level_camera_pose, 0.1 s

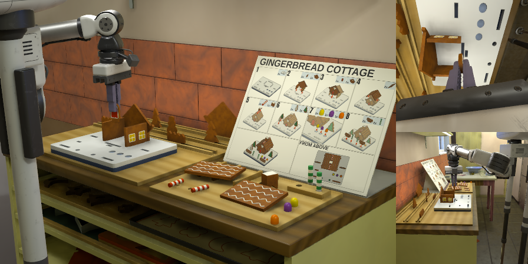R -235 368 1667, 0 100 0, -48 0 -88, 6. Base. Camera 1360, -1 26 97, 100 2 0
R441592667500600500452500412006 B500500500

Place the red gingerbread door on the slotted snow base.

R437601667500600500433500426000
